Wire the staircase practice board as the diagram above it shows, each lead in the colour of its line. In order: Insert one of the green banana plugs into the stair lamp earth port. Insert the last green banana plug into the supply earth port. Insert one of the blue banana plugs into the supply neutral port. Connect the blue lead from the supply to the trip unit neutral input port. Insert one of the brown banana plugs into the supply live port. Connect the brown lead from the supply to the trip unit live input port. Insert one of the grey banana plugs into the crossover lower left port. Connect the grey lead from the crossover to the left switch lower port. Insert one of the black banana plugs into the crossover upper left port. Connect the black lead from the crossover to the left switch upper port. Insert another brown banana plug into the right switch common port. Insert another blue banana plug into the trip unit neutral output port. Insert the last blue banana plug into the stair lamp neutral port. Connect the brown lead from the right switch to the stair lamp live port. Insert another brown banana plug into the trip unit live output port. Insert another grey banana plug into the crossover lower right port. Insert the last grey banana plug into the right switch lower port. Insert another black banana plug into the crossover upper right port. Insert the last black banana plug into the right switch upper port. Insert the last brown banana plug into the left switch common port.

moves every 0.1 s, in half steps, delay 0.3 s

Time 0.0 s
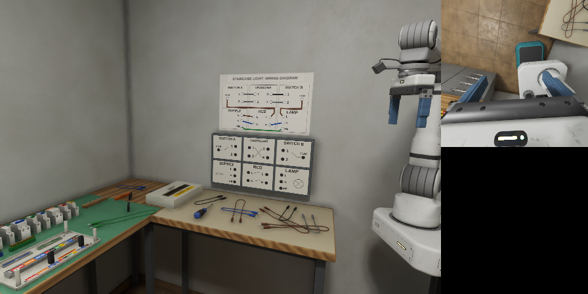C509 R630506428500600499505501600110e697460491

hold
B499500497
B495500488
B490500475
B485500460
B480501445
R499500502 B476501430
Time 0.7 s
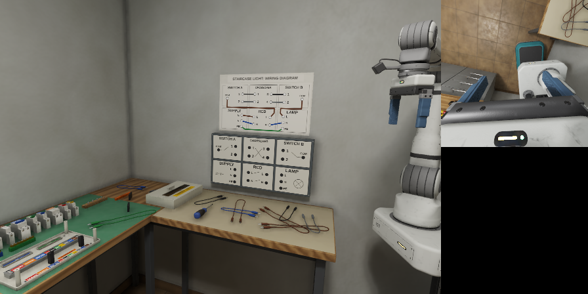C509 R630506429500600499506501600110e698460491

B472502418
R500500500 B470502408
R498500504 B467503399
B465504393
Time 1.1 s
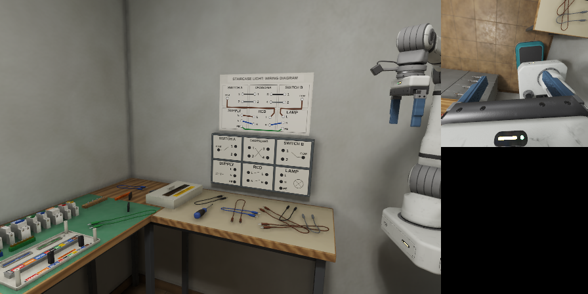C509 R633506436500600499517501599110e707460491

B465504388
B467504387
B468507390
R498500499500502500500 B468511401
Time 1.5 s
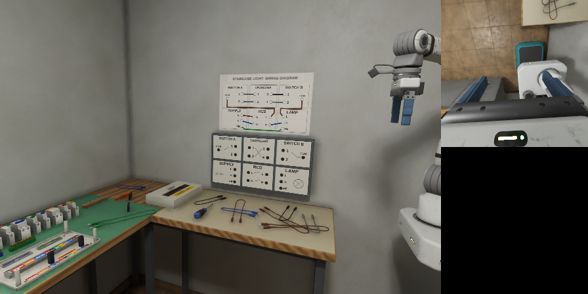C509 R640506449500600500537500593110e722460487

R500500485 B473507415
R499500506500500500500 B478506427
R500500515 B478511450
B483511467
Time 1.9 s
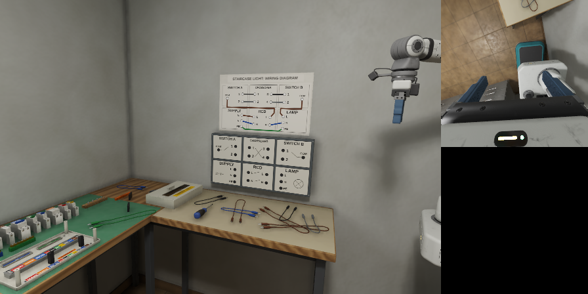C509 R649506465500600500561500579110e738460481

B489508481
B493509487
R498502504
B499510499
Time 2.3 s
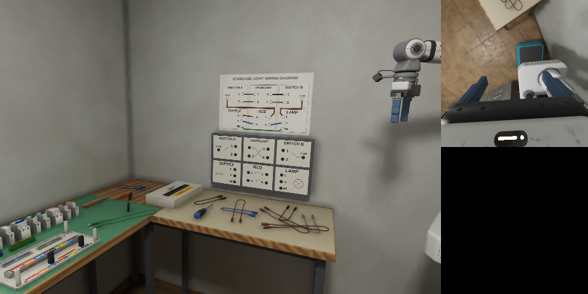C509 R656506475500600500573500569110e748460476

R500500500500498500500 B500510505
B501510513
B502510522
R498500495 B503511531
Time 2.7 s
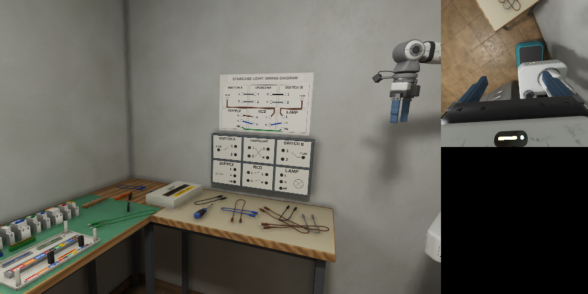C509 R656506477500600500573500568110e749460475

B505511538
B507511543
B508510547
B509510552
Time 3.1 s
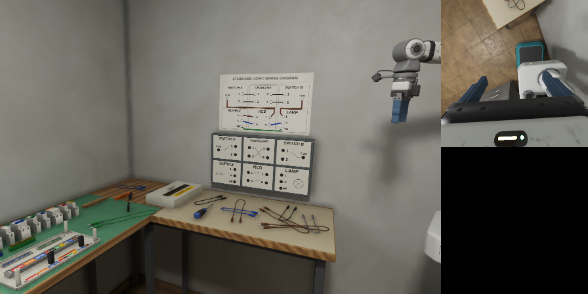C509 R654506472500600500568501573110e747460477

B511511558
B512511561
B511509563
B512509570
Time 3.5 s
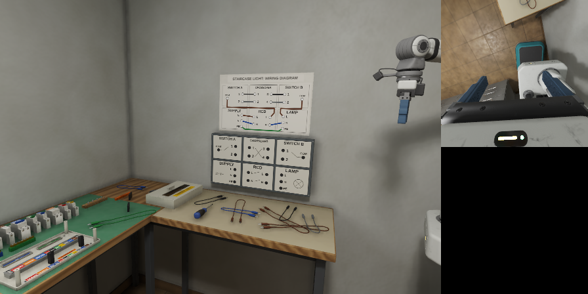C509 R651506462500600499557501582110e742460480

B515511576
B515510578
B513507579
R514494504 B515509586
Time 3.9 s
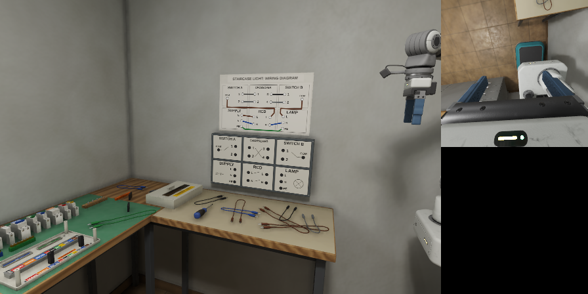C509 R648505447499600499540501592110e734460482

B517512586
B516508583
B515506589
B520511591
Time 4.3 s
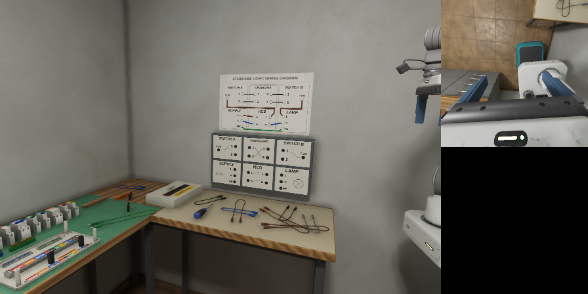C509 R649505429500600499517501599110e724460483

B522512589
B519504576
B518504587
B522509587
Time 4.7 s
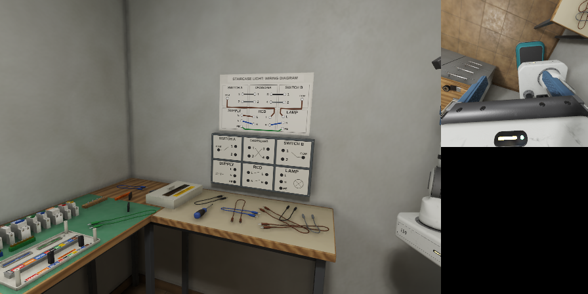C509 R655506407500600499490501599110e714460481

B519506581
B516500578
B518504586
B519507581
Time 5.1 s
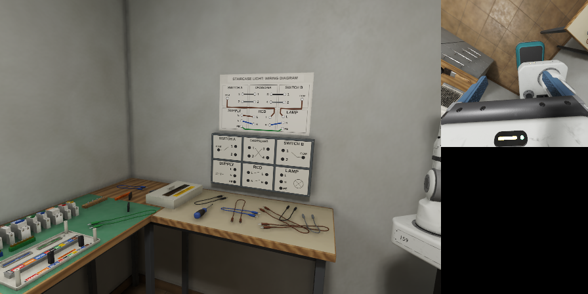C509 R664507390500600500467500594110e704460477

R493512472 B514501571
B513499577
B515504575
B513504569
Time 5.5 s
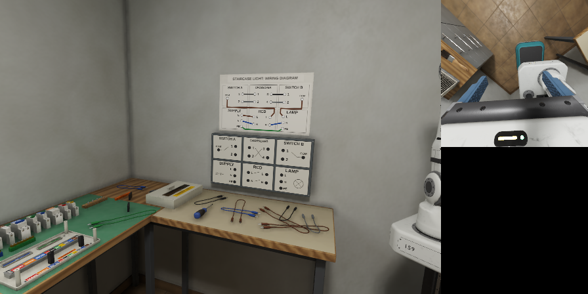C509 R677507377500600501446499584110e696460471

B511499561
B510500563
B511503557
B507501551
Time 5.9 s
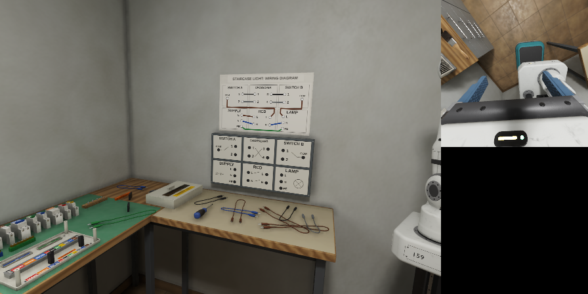C509 R690507370500600501431500572110e691460465

B505500548
B505502543
B505503536
R501504489 B503501529
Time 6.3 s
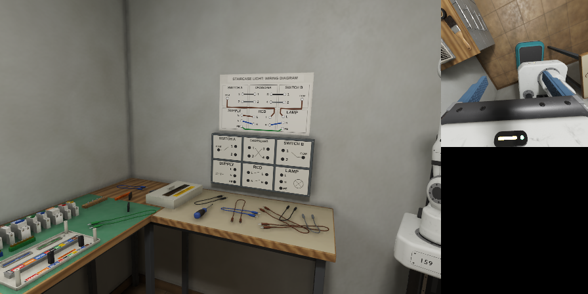C509 R699506368500600500421500562110e687460460

B503501524
B502502517
R501502494 B501502509
B503501501
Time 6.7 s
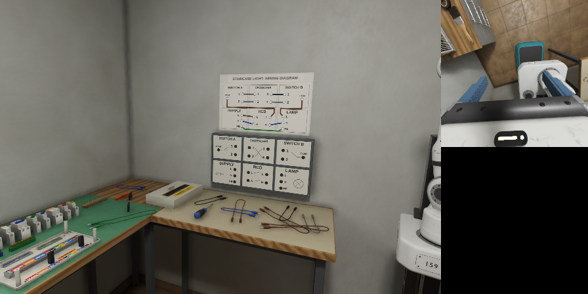C509 R705506367501600500417500555110e686460458

B507501493
B511501484
R500502496 B516501473
B521500459
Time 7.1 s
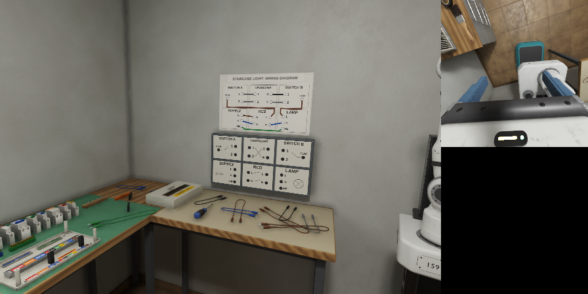C509 R706506367500600500416501554110e685460457

R496500498 B525500447
R496500498 B528499437
R498500499500502500500 B532498426
B536497417
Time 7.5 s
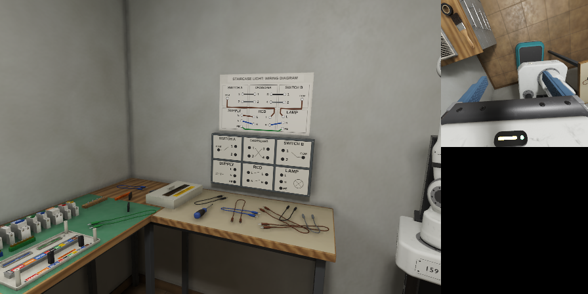C509 R698506359500600500418501557110e681460451

B540496412
B543496407
B546495402
B549494397
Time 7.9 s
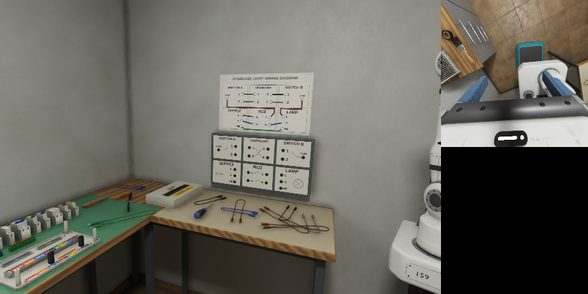C509 R677506348500600500426501567110e672460442

R497500501 B551493393
B553492390
B554491389
B555489388
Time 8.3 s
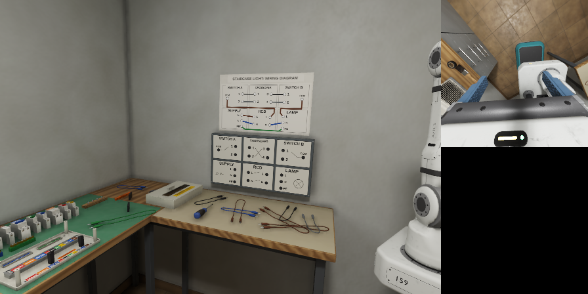C509 R644506337500600500440501580110e658460431

R497500501 B555488390
B555488393
B556486400
B556485409
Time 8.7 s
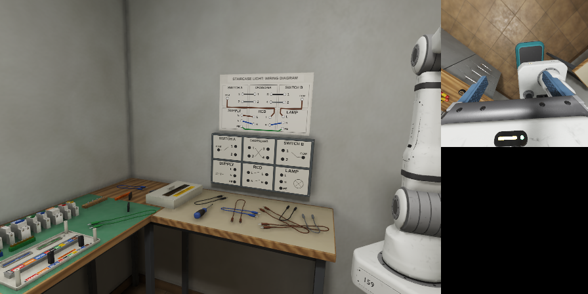C509 R602506333500600500461501592110e638460421

B553488415
B551487420
B553483431
R490500513 B549485434
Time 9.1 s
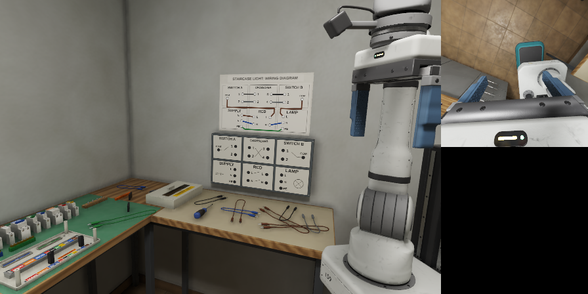C509 R556506342501600499487501599110e615460416

B543487437
B542483447
B540481453
B536483452
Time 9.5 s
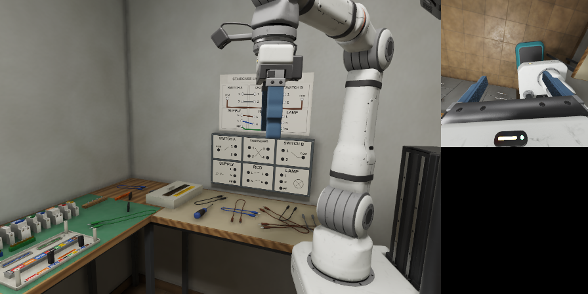C509 R519506357500600499511501599110e593460415

B532482453
B529480461
B525480464
R502500501 B520480469
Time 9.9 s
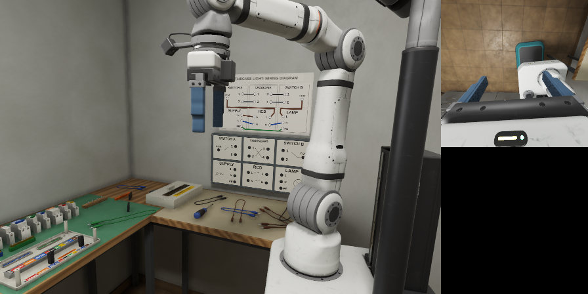C509 R494506371500600499526501596110e576460418

B517479478
B513478486
B509478491
B505478497
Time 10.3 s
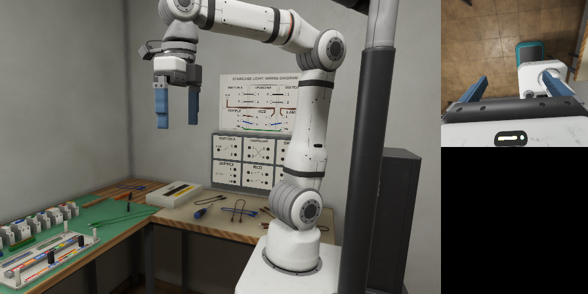C509 R479506384500600500537500593110e564460422

hold
R502498501500498500500
hold
hold
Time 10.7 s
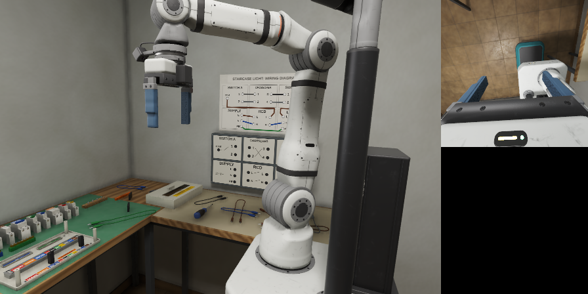C509 R474506389500600499540501592110e560460424

hold
hold
B501500500
B503500499
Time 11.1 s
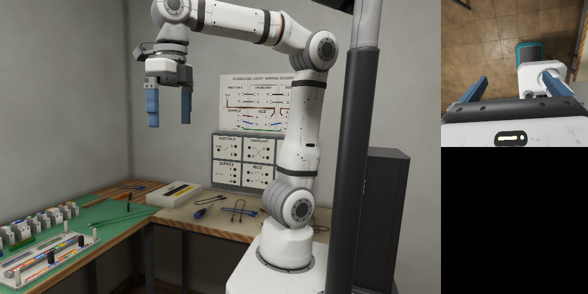C509 R474506388500600499539501592110e560460424

B508500498
B514500496
B519500494
B523500492
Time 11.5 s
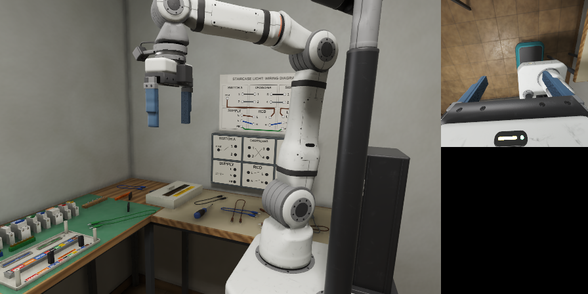C509 R474506389500600499539501592110e560460424

B527500491
B532500490
B536500490
B540501489
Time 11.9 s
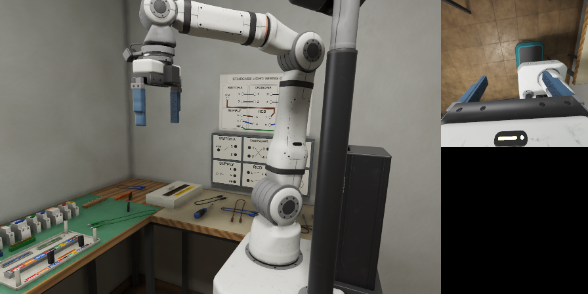C509 R465506394500600499541501591110e553460427

B543501488
B546501485
B549500483
B551500481
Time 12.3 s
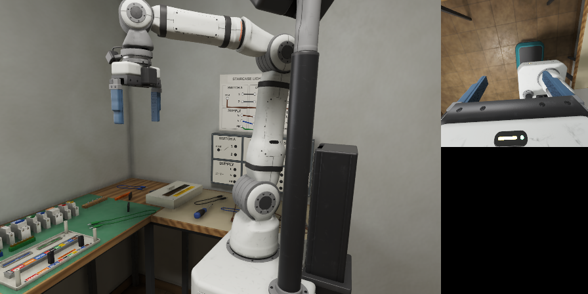C509 R450506404500600499543501590110e539460434

B553500481
B555500480
B556500479
B555500479
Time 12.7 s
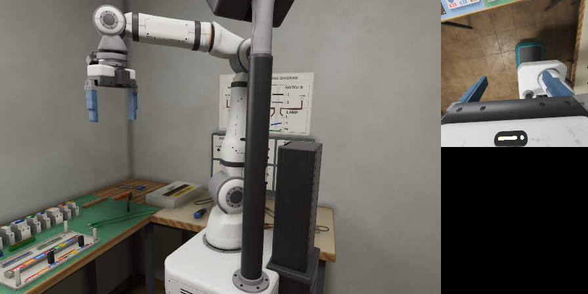C509 R430506417500600499546501589110e521460444

B555499479
B555499479
B554499480
B552499479
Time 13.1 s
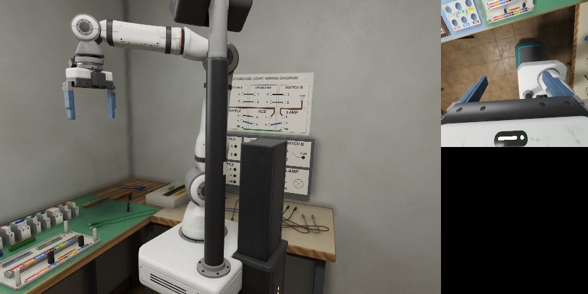C509 R408506433500600499550501587110e500460456

B549498479
B547498481
B545498484
B541498486
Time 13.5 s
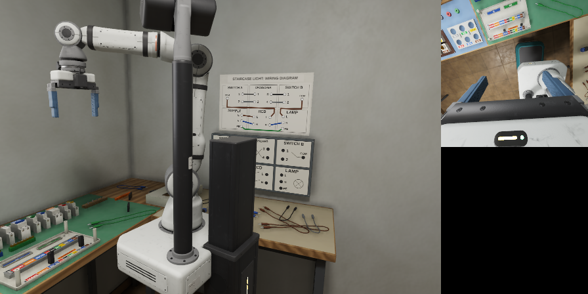C509 R387506449500600499554501584110e480460468

B537498488
B534497491
B530497493
B525497497
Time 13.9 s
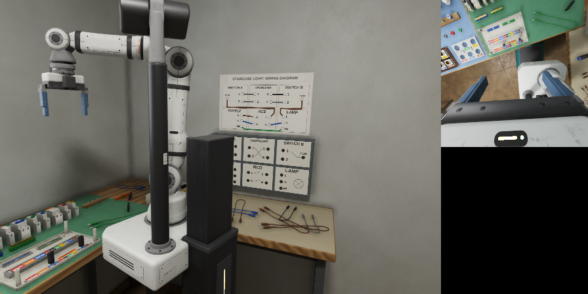C509 R371506464500600499558501582110e464460479

B520497501
B515497502
B511497502
hold
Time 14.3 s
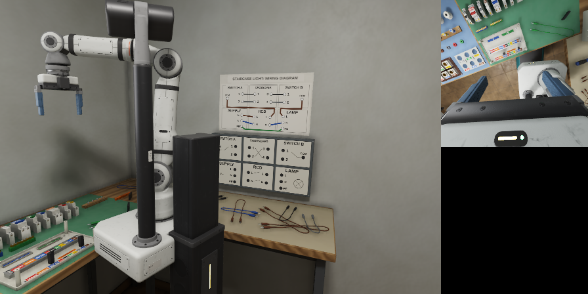C509 R361506475500600499560501580110e454460487

hold
hold
hold
hold
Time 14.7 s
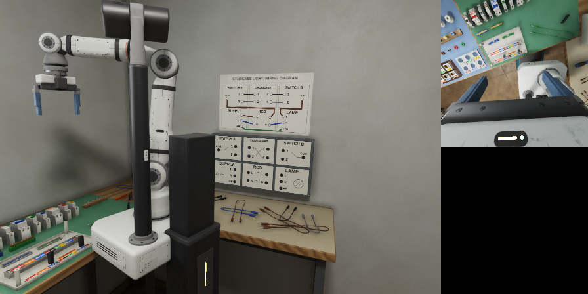C509 R358506477500600499560501580110e450460490

hold
hold
hold
hold
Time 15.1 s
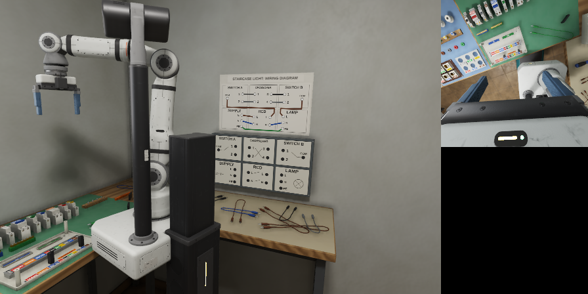C509 R358506477500600499560501580110e450460490

R500502500 B500500500
R500510500e500510500
R500524500e500526500
R500538500e500538500
R500550500e502542501
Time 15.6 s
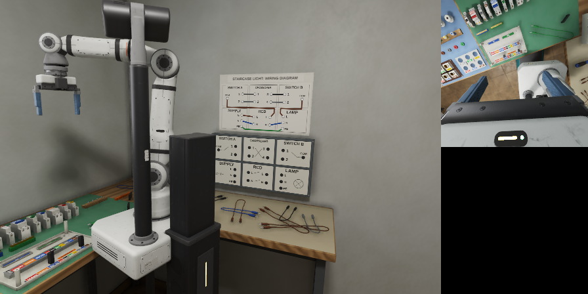C509 R359506476500600499560501580110e450460490

R500552500e502542501
R500544500e500542500
R500538500e500542500
R500540500e500542500
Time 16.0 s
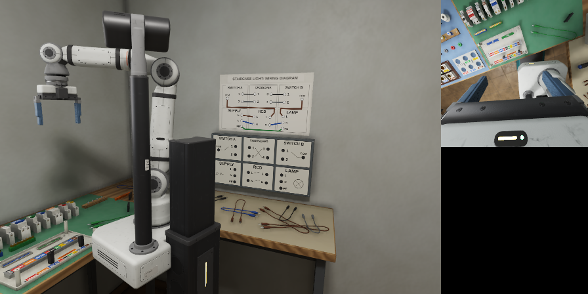C509 R359516476500600499560501580110e450467490

R500540500e500542500
R500536500e500542500
R500526500e498538499
hold
